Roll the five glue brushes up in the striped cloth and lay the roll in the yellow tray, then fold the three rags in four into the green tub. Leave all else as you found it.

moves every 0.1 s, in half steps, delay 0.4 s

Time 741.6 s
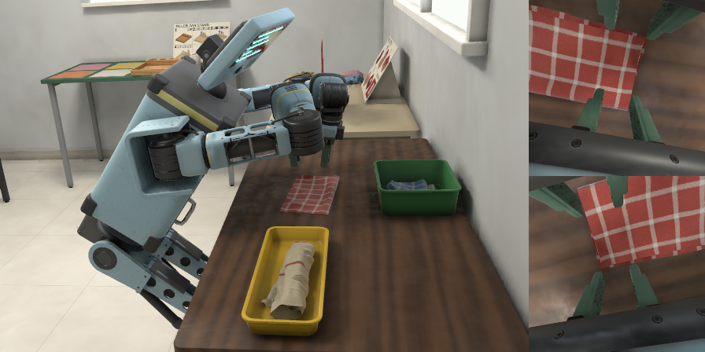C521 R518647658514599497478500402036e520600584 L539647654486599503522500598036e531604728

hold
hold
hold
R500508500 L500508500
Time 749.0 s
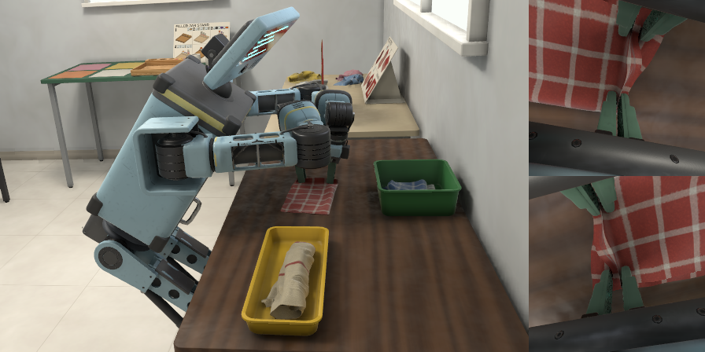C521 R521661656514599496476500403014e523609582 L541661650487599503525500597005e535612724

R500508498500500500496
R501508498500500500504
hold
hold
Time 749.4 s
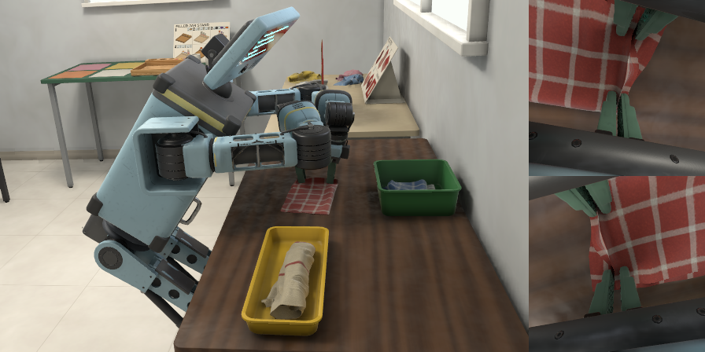C521 R521661655514599497476500403010e523609580 L541661650487599503525500597005e535612724

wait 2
R500502500499500502526
R500502500497500503500
R503498503495502503500
R501492506495502503500
R503494512494500501500
R503498514492500502500
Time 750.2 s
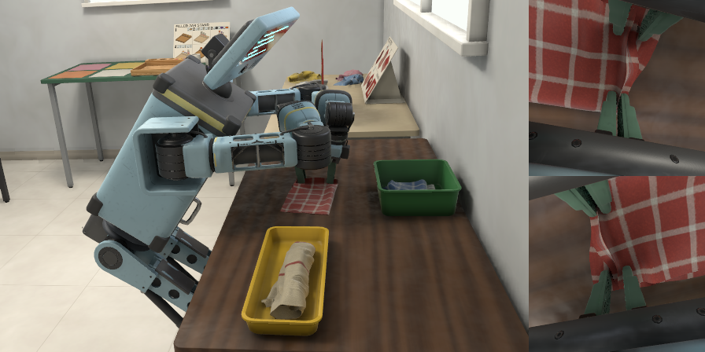C521 R521661655514599497476500403025e523609581 L541661650487599503525500597005e535612724

R504500509492502502500
R504500507
R501500504498500500500
hold
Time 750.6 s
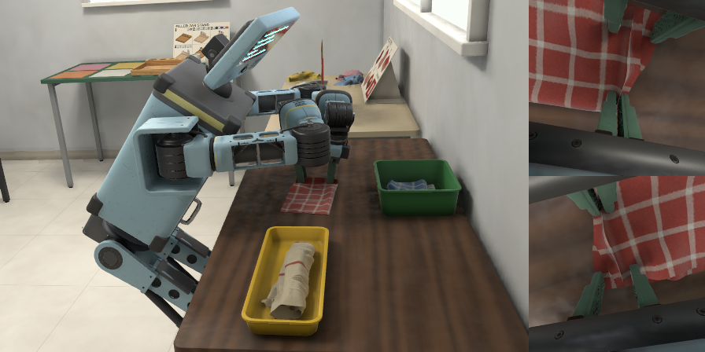C521 R521660657512599493475496403036e523608584 L541661650487599504525500597005e535612724

hold
hold
R501502496500500500496
R501502494501500498500
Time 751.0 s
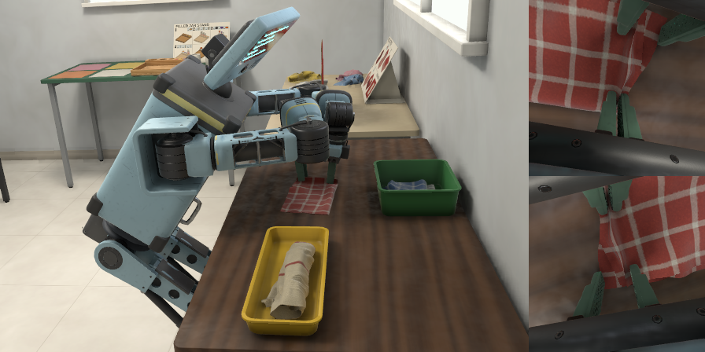C521 R522660658511599489474492404036e523607588 L541661650487599504525500597005e535612724

R501502494
R500500498500500500500
hold
hold
hold
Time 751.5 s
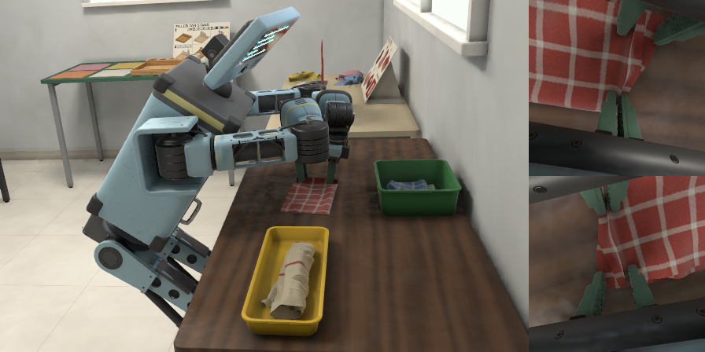C521 R522660658511599489474492404032e523607587 L541661650487599503525500597005e535612724

R500502500
R502504500
R502506500
R501506498
R501508498
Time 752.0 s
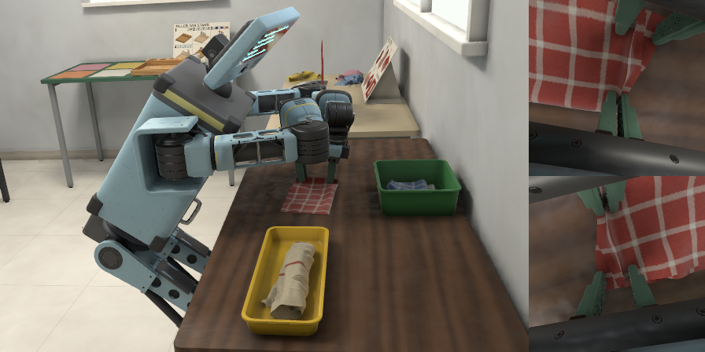C521 R521660657512599489474492404032e523607587 L541661650487599503525500597005e535612724

hold
R502508500
hold
hold
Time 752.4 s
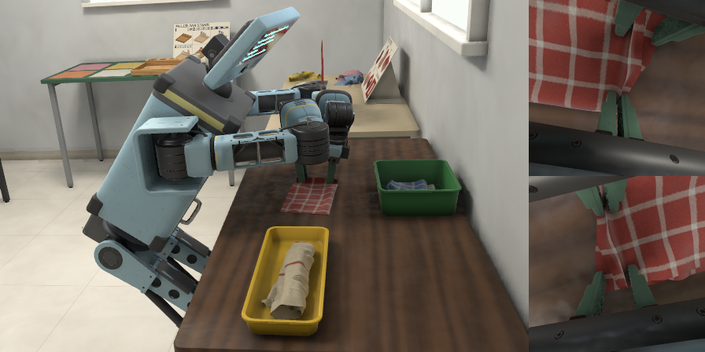C521 R522661657512599489474492404032e523608587 L541661650487599503525500597005e535612724

R501508496498500500493
R498506492
R497506488
R497506486498500500493
R499504486
R499504486498500500493
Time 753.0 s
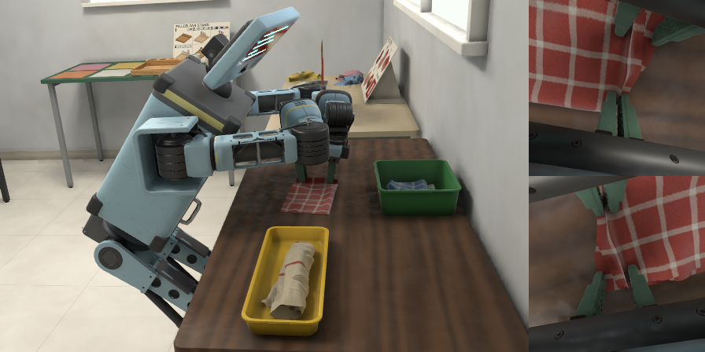C521 R522661657512599490475493404032e523608586 L541661650487599503525500597005e535612724

hold
R499506494500500500495
hold
R501508498498500500497
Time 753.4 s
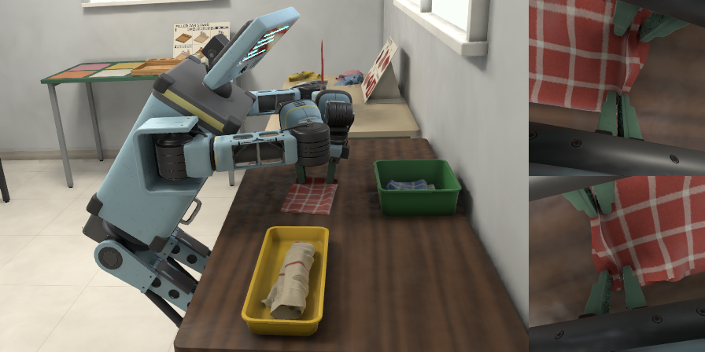C521 R521661655512599489475493404018e523608584 L541661650487599503525500597005e535612724

R501506498
R501508498500502500497
hold
hold
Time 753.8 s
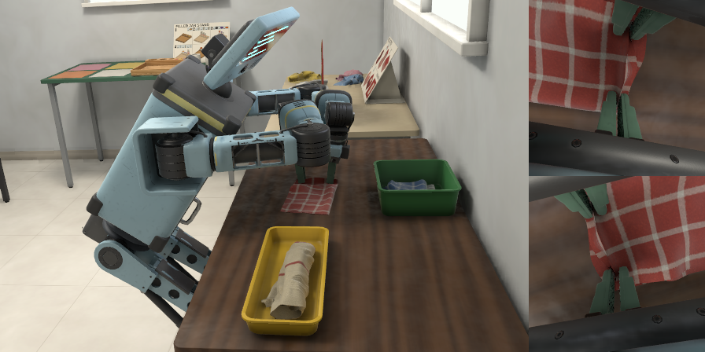C521 R521661654512599490475493403009e523608583 L541661650487599503525500597005e535612724

R502500501500500500534
R503500503498500500500
R504494507500500500500
R502486510502498500500
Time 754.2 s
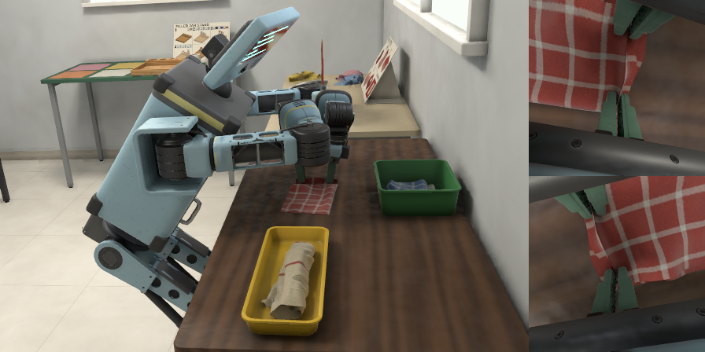C521 R521661654512599489474493404006e523608583 L541661650487599504525500597005e535612724

R502480510504498499500
R502480510506500499500
R504484507
R503490505502500500500
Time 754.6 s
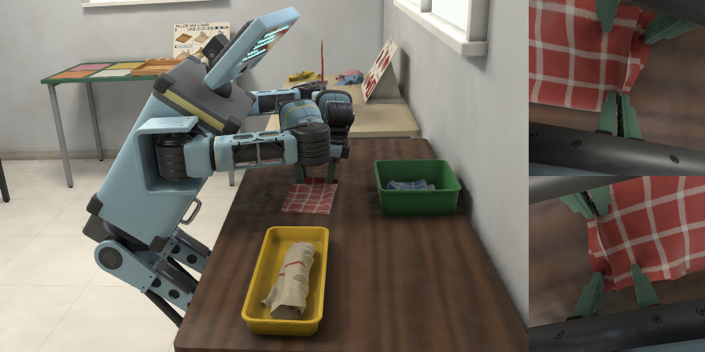C521 R521660655512599489474492404040e523608584 L541661650487599503525500597005e535612724

hold
R500498502
hold
hold
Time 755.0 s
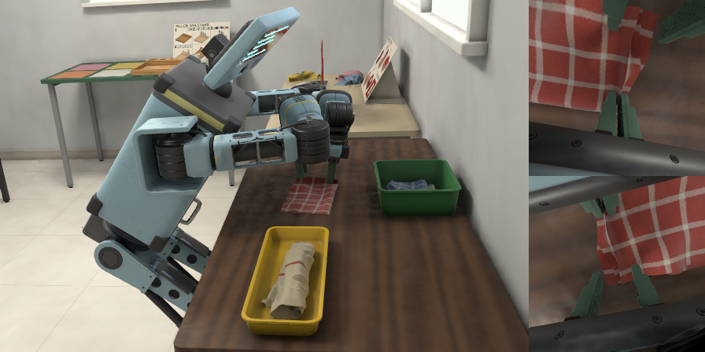C521 R521656657513599492475495403040e523606584 L541661650487599503525500597005e535612724

R498508492502500500496
R494514485
R495520487
R499522496
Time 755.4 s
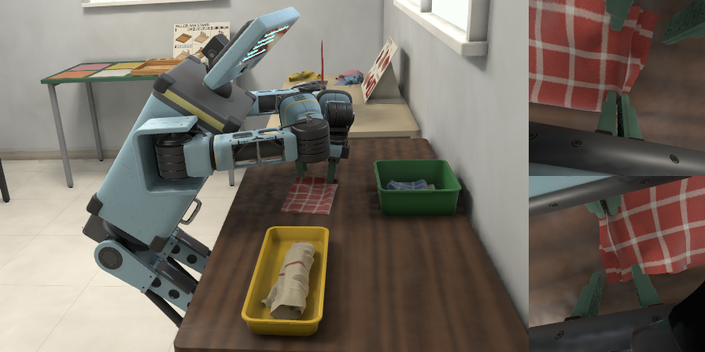C521 R522656657513599492475496403040e523606585 L541661650487599503525500597005e535612724

R502516500
hold
hold
R500500500
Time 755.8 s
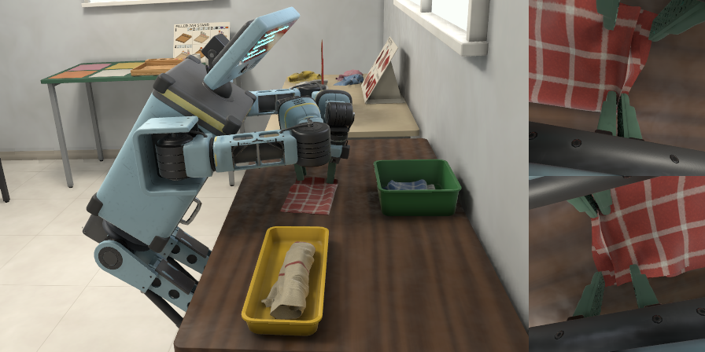C521 R521659655513599493475497403036e523608582 L541661650487599504525500597005e535612724

hold
R500504500
R502506500
R502508500
R502508500
R502508500
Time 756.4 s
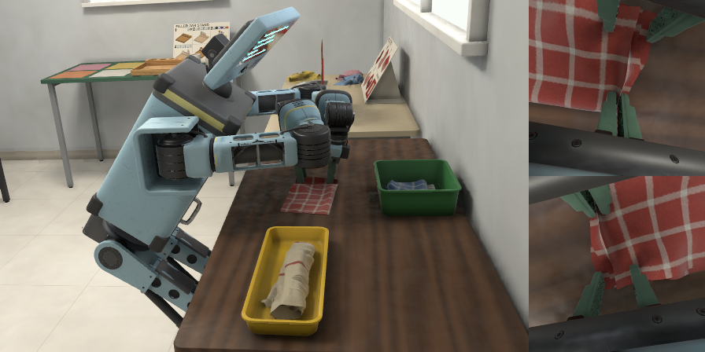C521 R521660655513599493475497403036e523609582 L541661650487599503525500597005e535612724

R502510500
hold
R502508500
hold
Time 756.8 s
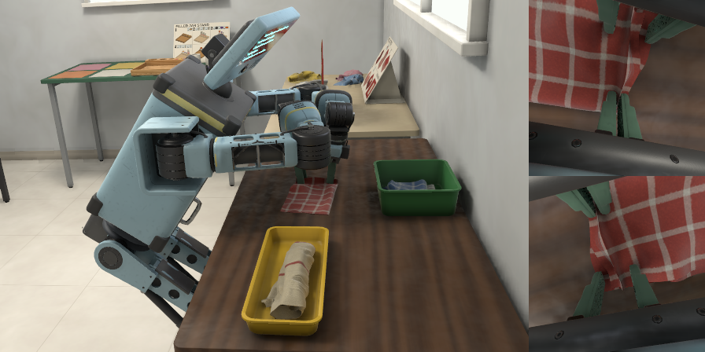C521 R521661655513599493475497403036e523609582 L541661650487599503525500597005e535612724

hold
R501508498498500500493
R501508494
R498508490498500500493
R497508488
R497508488498500500493
R497508488
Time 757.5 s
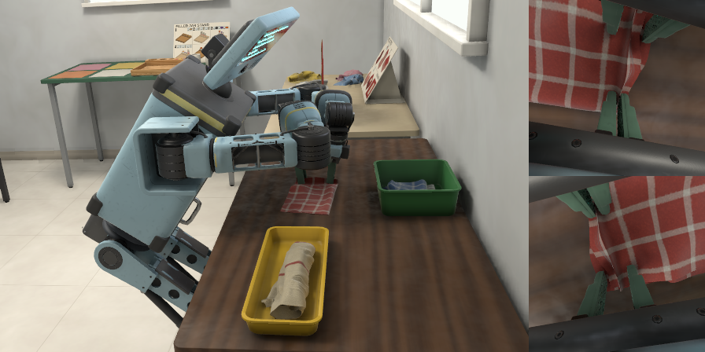C521 R521662655513599493475497403029e523610582 L541661650487599503525500597005e535612724

R497506488499500502494
R497508486497500503500
R498508490498500500496
hold
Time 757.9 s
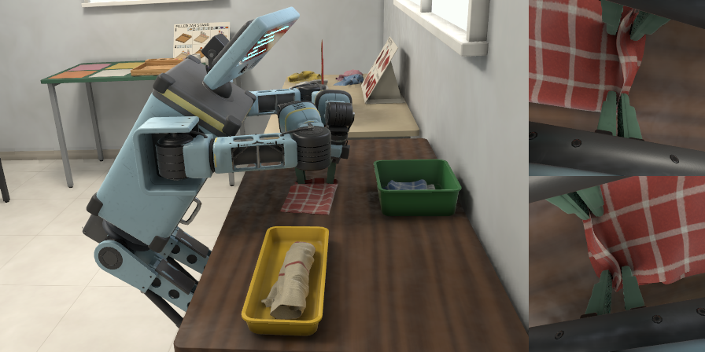C521 R521661653513599493475496403016e523610581 L541661650487599503525500597005e535612724

R499508496498500500497
hold
hold
hold
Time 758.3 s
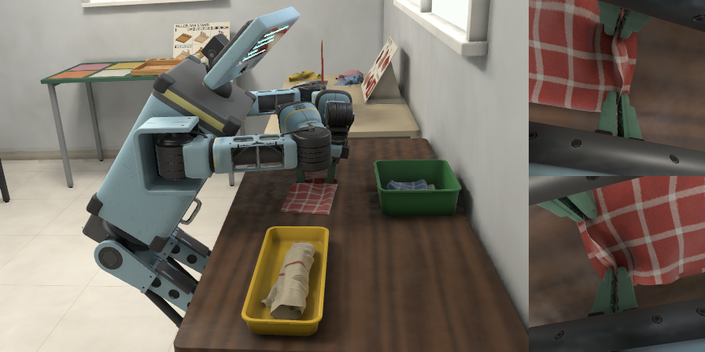C521 R520661651512599492475496403005e523610579 L541661650487599503525500597005e535612724

hold
R498508499499498502504
hold
hold
R500508498500500500500
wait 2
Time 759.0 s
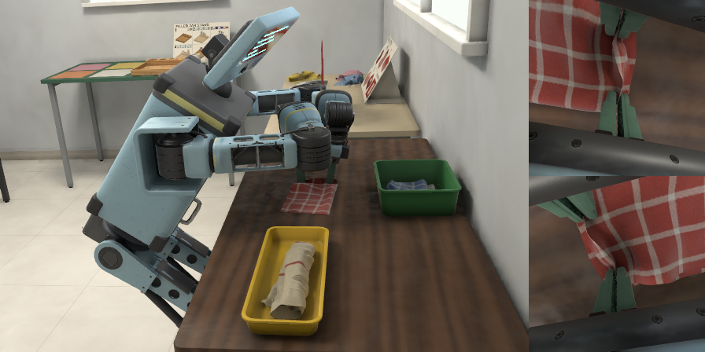C521 R520661651512599492475495403003e523610579 L541661650487599503525500597005e535612724

R497500497 L502500500500498500500
R497492497500496500500 L501490498500496500500
R499480496502492500500 L501478494500494500500
R500468498504492499500 L500468492500492500500
R500464498506492499500 L500466492500492500500
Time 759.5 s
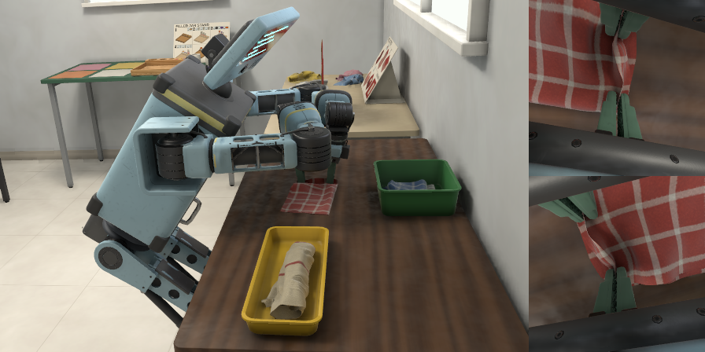C521 R520661651512599492475495403003e523610579 L541661650487599503525500597005e535612724

R499466496504492501500 L500468492500492500500
R499474496502492501500 L501474494500492502500
R500480498502494500500 L499480496
R500490500 L500490498500498500500
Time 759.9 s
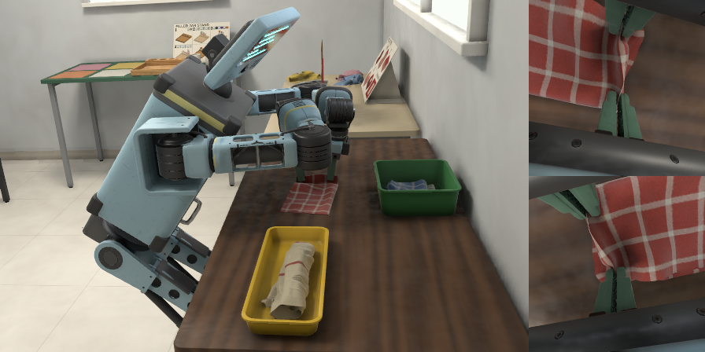C521 R520657651513599494479497402003e523608578 L541657649487599503520500598005e535610724

L500496498
hold
hold
hold
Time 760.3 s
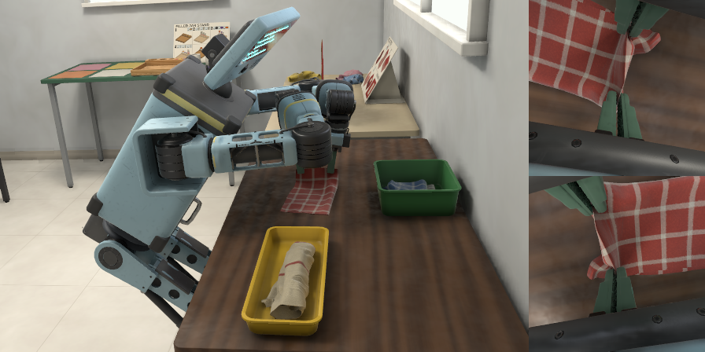C521 R520651650513599497485499401003e523605576 L541651647486599502516500599005e536607722

hold
hold
R500502502
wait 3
R500496502500502500540
R501494506500502498540
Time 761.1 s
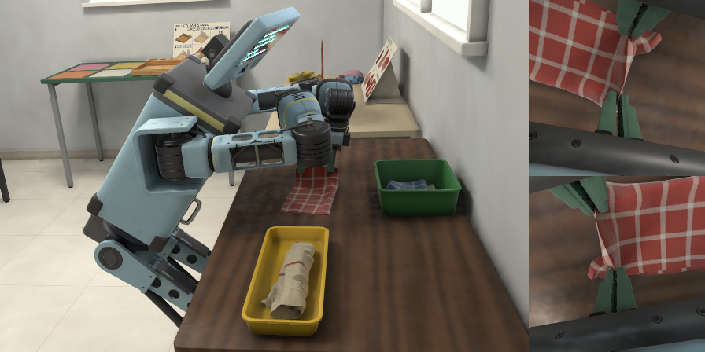C521 R520651650513599497485499401003e523605576 L541650647486599502515500599005e536607722

R503490512498504499540
R504490516498506499536
R504488518498506499500e498476525
R504488518496506499500e497468521
R504492518494504499500e496470526
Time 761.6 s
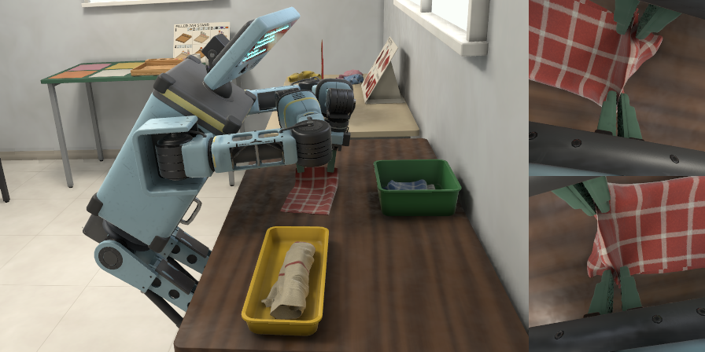C521 R520651651514599497484499401018e523605577 L541650647486599502515500599005e536607722

R504496518492502502500e495476532
R504498516494500501500e496482526
R503498512496500501500e497490515
Re499500506
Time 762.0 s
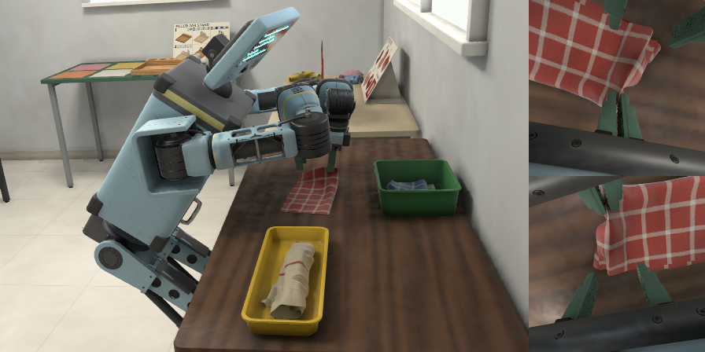C521 R521648654514599494479497402054e523600582 L541650647486599502515500599005e536607722

hold
hold
hold
R502508501500502498496
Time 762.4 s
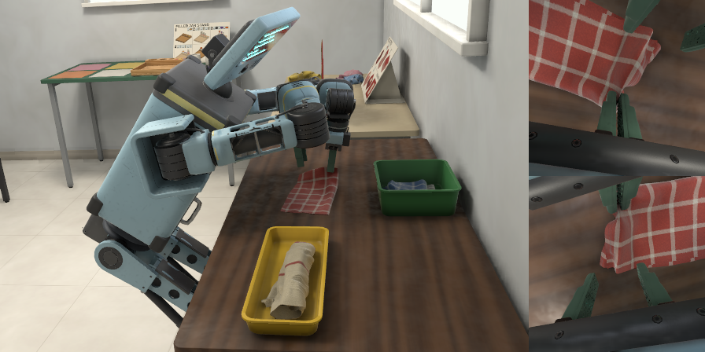C521 R522647658514598489479492403054e522596587 L541650647486599502515500599005e536607722

R505514503497504497500
R507520503497504495500
R507526504496506493500
R507530504496506493500
R507530504497506495500
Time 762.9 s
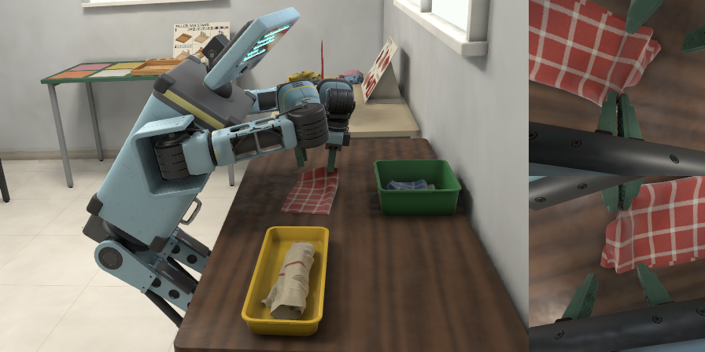C521 R522648658514598489478492403051e522597587 L541650647486599502515500599005e536607722

R504530501
R504528499
R502524500
R502518500
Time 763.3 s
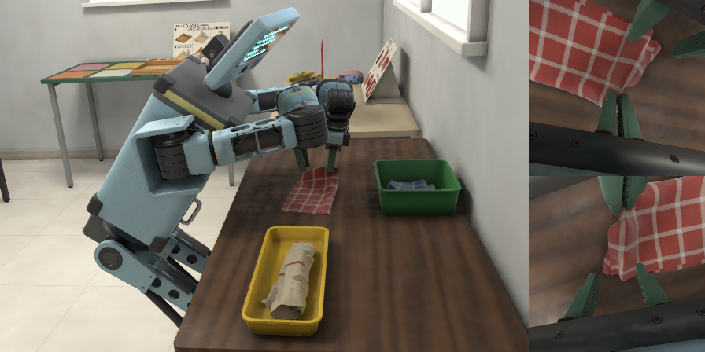C521 R523653659518597485474491404050e522598590 L541650647486599502515500599005e536607722

hold
R500502500
hold
hold
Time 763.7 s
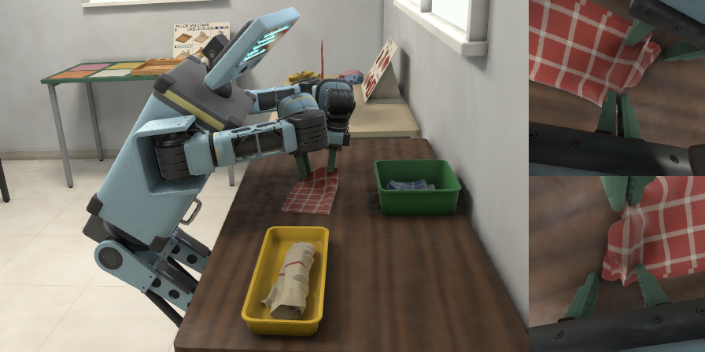C521 R524659659519597484472490404050e522602591 L541650647486599502515500599005e536607722

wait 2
R502502500
R502504500
hold
R500504498
R500504498
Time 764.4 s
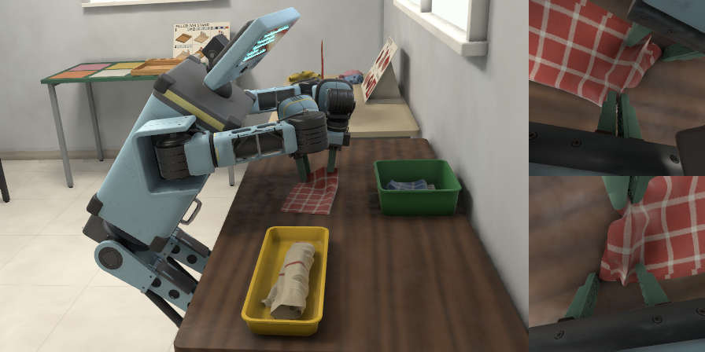C521 R524660659519597484472490404050e522602591 L541650647486599502515500599005e536607722

hold
R500504500498500500497
R500504500498500500496
hold
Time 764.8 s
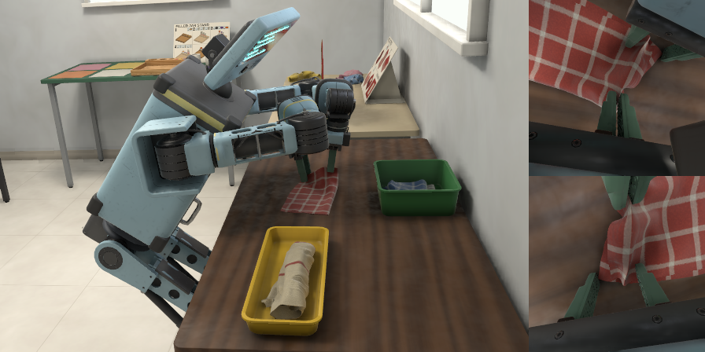C521 R525661659519597485472490404051e522603591 L541650647486599502515500599005e536607722

R500504498500500500503
hold
hold
hold
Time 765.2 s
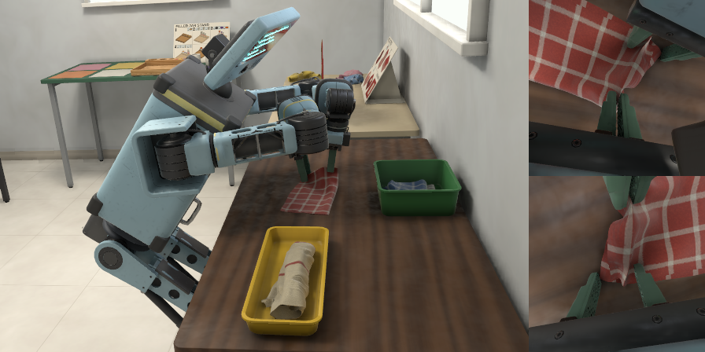C521 R525661659519597484472490404047e522603591 L541650647486599502515500599005e536607722

R500504500498500500493
R499502494
R497502488
R496502484498500500493
R496502484 L500500500
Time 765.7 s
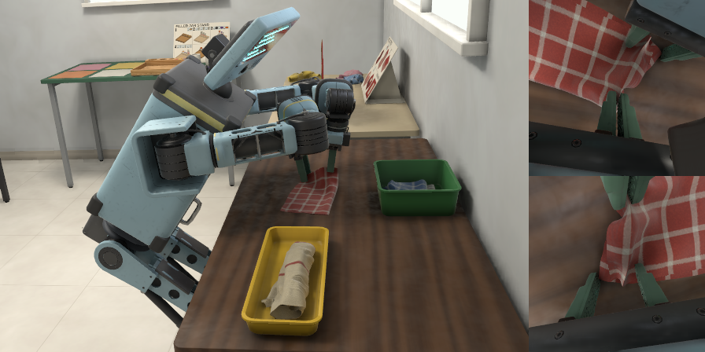C521 R524661659519597485472491404049e522603590 L541650647486599502515500599005e536607722

R497500486500500500493
R497500486
R497500486500500500493
R497502488
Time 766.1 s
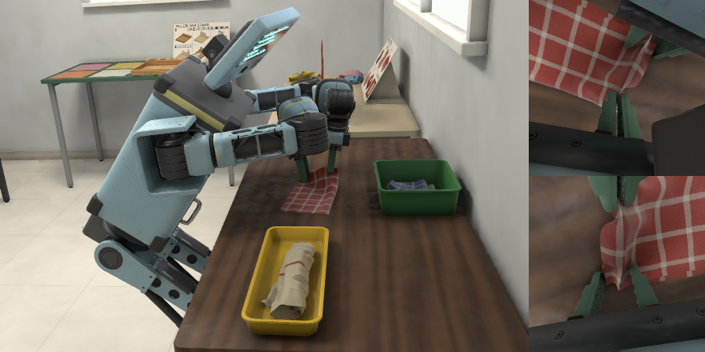C521 R524661657519597484472490404036e522603589 L541650647486599502515500599005e536607722

R498502492500500500493
hold
R500504500500500500494
hold
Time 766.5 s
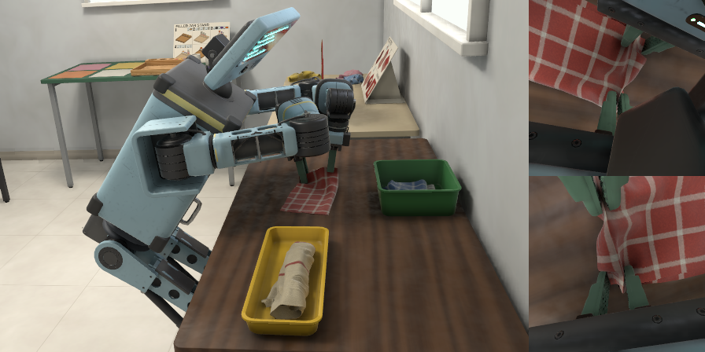C521 R523661654519597484472490404022e523603586 L541650647486599502515500599005e536607722

R500504500500500500496
hold
R500504500500500500496
hold
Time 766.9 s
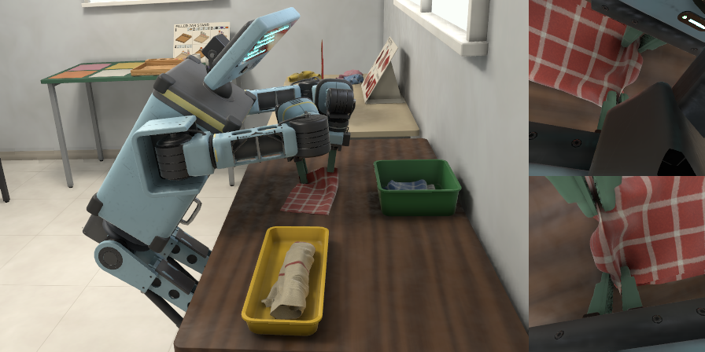C521 R523661653519597484472490404012e523603585 L541650647486599502515500599005e536607722

hold
R500498502500500500492
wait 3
R500500500500500500497
hold
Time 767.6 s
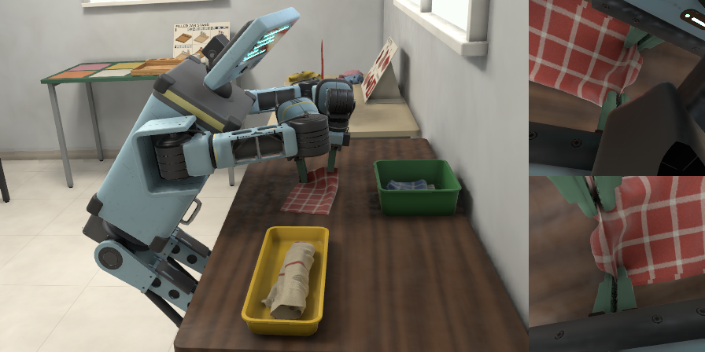C521 R523661653519597484472490404004e523603585 L541650647486599502515500599005e536607722

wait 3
R496482493502498501500 L499488496
R492464483507496503500 L500476490500502500500
R488442474509494504500 L498462482500504500500
R486428466511492504500 L496452476500504502500e502458473
R485422464512492505500 L496444474500504502500e499440469
R487420464512492505500e491462443 L495440472500504502500e498446467
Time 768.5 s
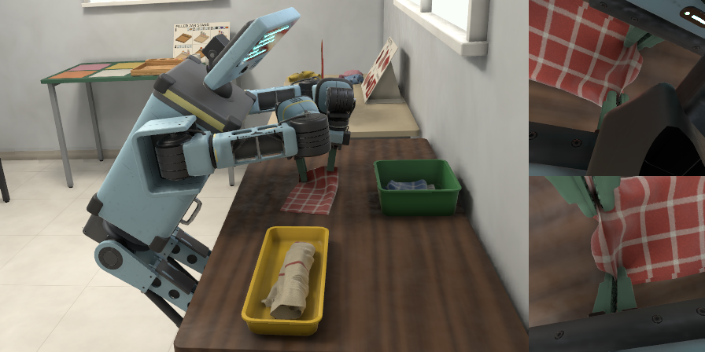C521 R523658652519597485473491404004e523602585 L541649647486599502515500599005e536607722

R489418463507494504500e481436447 L497432468500502500500e492436465
R491418463502494501500e477432456 L496426464500498498500e489432462
R491418463 L495418462500496498500e488442458
R495422462499496502500 L495418462500494498500e487452456
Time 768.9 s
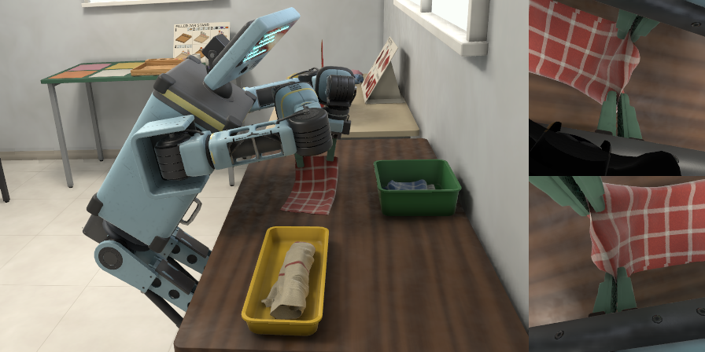C521 R520643645516599495479498402004e522597573 L540638642485599503519500598005e536599717

R502428458499494502500e472450461 L502424465500494498500e486458456
R508434457500490502500e469450456 L507430470500490498500e484460461
R510452465500480500500e479476462 L509452479500480500500
R514468472500468500500 L509470488500468500500
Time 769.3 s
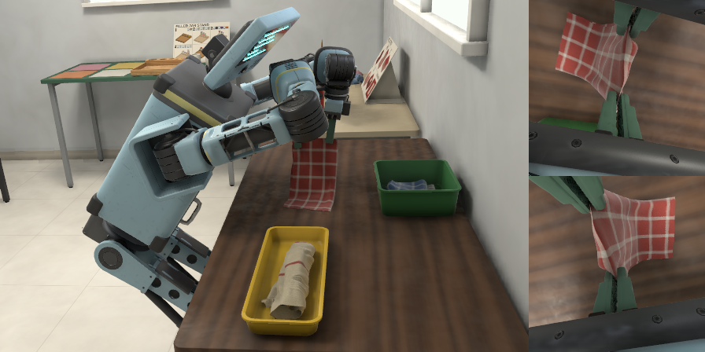C521 R518625637515599498482500402004e518585563 L539622634485599503517500598005e534586708

R519482475500464500500 L511484493500464500500
R521484475500464500500 L513484495500464498500
R520486473500464500500e489502472 L513484495500464500500
R522486472500462500500e482492467 L513484495500462500500
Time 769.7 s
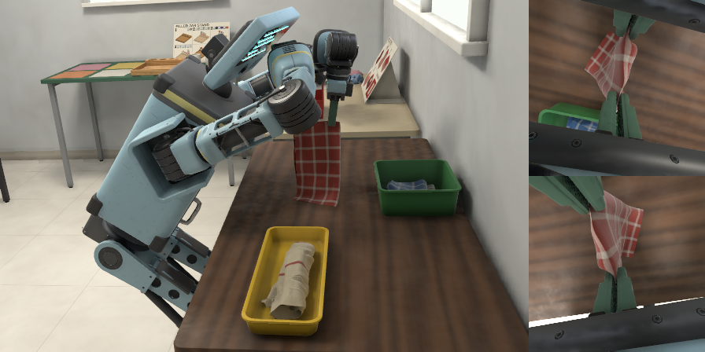C521 R519613629514599499494500400004e513576555 L540609628486599501506500600005e531577700

R524486472500462498500e487500472 L516486496500462500500
R522488472500464498500e493508477 L516488498500464500500
R525488474500464500500e495512481 L516490498500464500500
R527488475500464500500e491504481 L516490498500464500500
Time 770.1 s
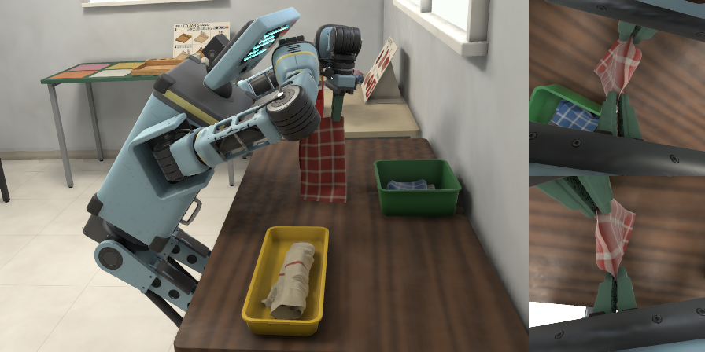C521 R524609623513599503522500402004e511578549 L543605627486599497478500598005e530575700

R527490477500462500500e488494482 L516490498500464498500
R528492479500462498500 L516492496500464498500
R528492481500462498500 L516492498500462500500
R530494480500464500500 L516494498500464500500
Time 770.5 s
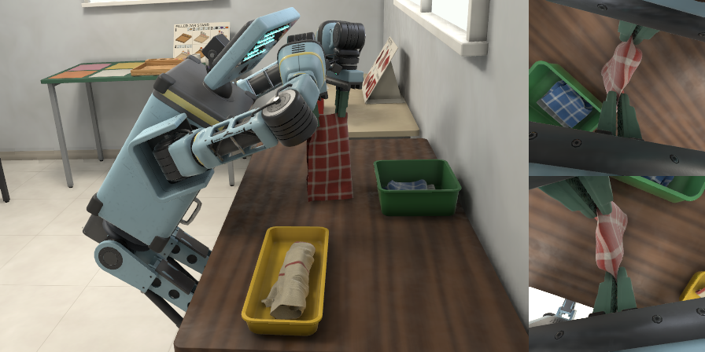C521 R529607617512599507548500412004e509580543 L546603626488599494452500588004e529573700

R535496482500464500500e500502498 L516494498500464500500
R536496485500464500500e493488497 L514496499500464500500
R536496487500462498500 L515496501500462500500
R536498487500462498500 L515496501500464500500
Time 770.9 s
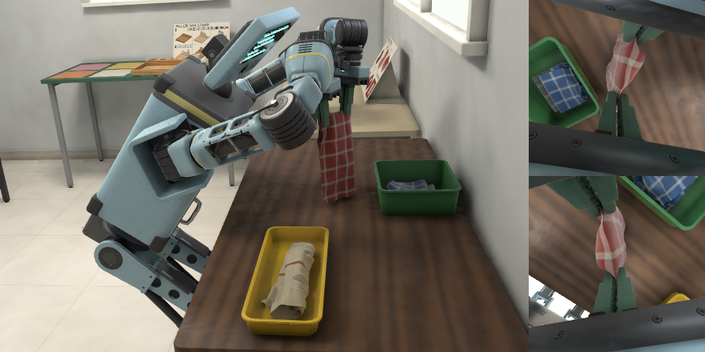C521 R535605613510599510570500429004e508580540 L550601626490599490430500571004e528571700

R536500487500464500500 L515498501500464500500
R536498487500464500500e504496509 L515498501500464500500
R536498487500464498500e500488508 L515498501500464500500
R536496487500464498500e503492512 L513498501500464498500
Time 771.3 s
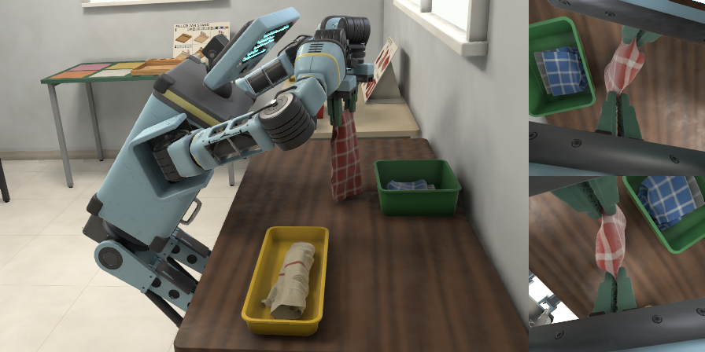C521 R543604609507599512587500450004e508580539 L553600626493599488413500549005e528570700

R531498491500470500500 L512498499500470498500
R521500495500478500500 L510498500500480500500
R511500495500488498500 L504500499500490500500
L500500500500496500500
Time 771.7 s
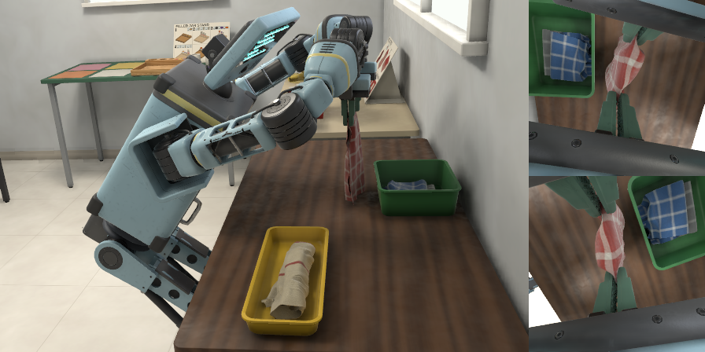C521 R551604606503599513597500475004e509581541 L556599626496599487403500524005e527569700

hold
hold
hold
hold
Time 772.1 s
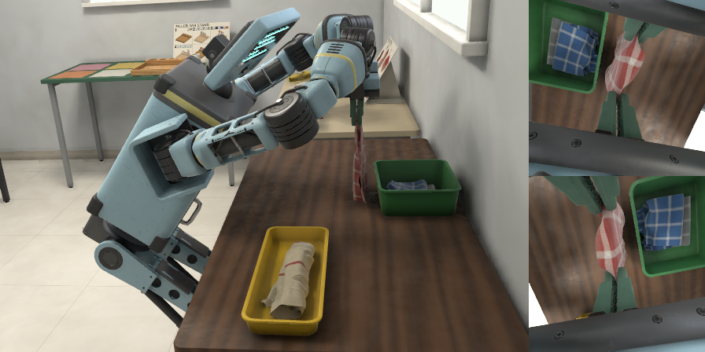C521 R555603605502599514599500489004e510581543 L558599626499599486401501512005e527568700

hold
hold
hold
hold
